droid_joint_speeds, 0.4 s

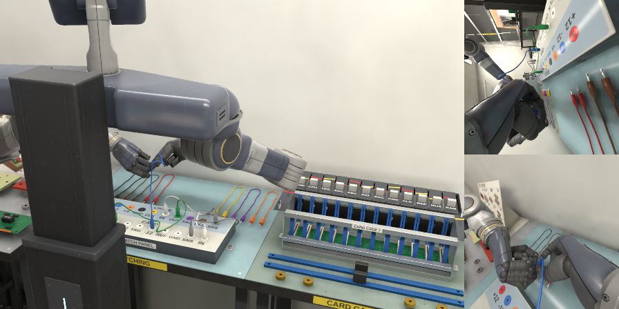R joints 20 61 -83 80 83 -41 43, 478 136 128, -42 65 -63, 89 43 -16, 0, tips 12 39 124, 16 58 125, 6 45 63, -10 43 56, -22 42 51. L joints 62 61 -91 80 123 -75 -152, 471 143 99, 49 -62 -61, 79 62 0, 0, tips 17 -37 106, 19 -52 108, 6 -45 63, -10 -43 56, -22 -42 51. Torso joints 560. Base. Camera -829 -551 787, 88 28 -39, 31 -95 1

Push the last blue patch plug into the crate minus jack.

[0.00, 0.00, 0.00, 0.00, 0.00, 0.00, 0.00, 1.00, 0.000, 0.000, 0.000, 0.000, 0.000, 0.000, 0.000, 0.000, 0.000, 0.000, 0.000, 0.000, 0.000, 0.000, 0.000, 0.00, 0.00, 0.00, 0.00, 0.00, 0.00, 0.00, 0.93, 0.000, 0.008, 0.000, -0.002, -0.020, 0.000, 0.000, 0.003, 0.014, 0.000, 0.005, 0.013, 0.002, 0.005, 0.012, 0.000, 0.000, 0.000, 0.000]
